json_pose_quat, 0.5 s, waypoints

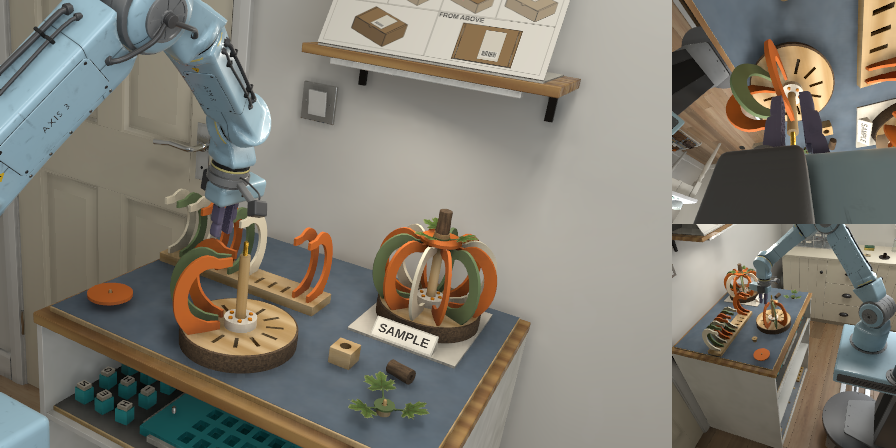R 582 -37 200, 3 16 -99, 99 -14 0, 16. Base. Camera -264 -664 610, 85 41 -34, 47 -87 12
{"arm": {"position": [0.582, -0.037, 0.200], "rotation": [0.052, -0.753, -0.653, -0.062], "gripper": 0.016}, "base": [0.000, 0.000, 0.000]}

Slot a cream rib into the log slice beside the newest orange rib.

{"arm": {"position": [0.698, 0.003, 0.198], "rotation": [0.023, -0.964, -0.254, -0.081]}}
